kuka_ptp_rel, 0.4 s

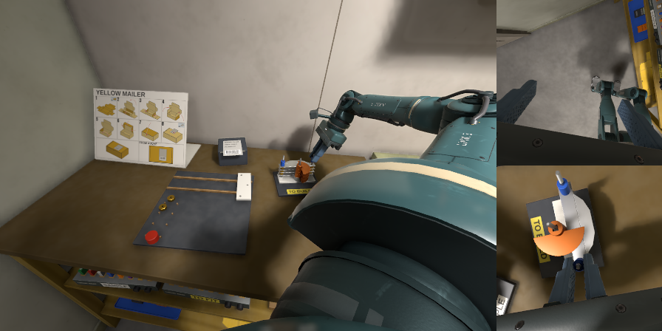R joints 62 103 -79 72 -57 73 -83, 298 -653 103, 26 27 -93, 71 -71 0, 13. L joints -14 126 26 89 125 -98 14, 402 420 359, 0 0 -100, 0 -100 0, 110. Torso joints 377. Base. Head -48 37. Camera 87 -65 499, 53 -59 -60, -74 -67 0

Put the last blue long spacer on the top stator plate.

R: PTP_REL {A1 -0.42, A2 -0.42, A3 -1.36, A4 -0.30, A5 0.84, A6 -1.45, A7 -0.86}
R: GRIP(6.8)
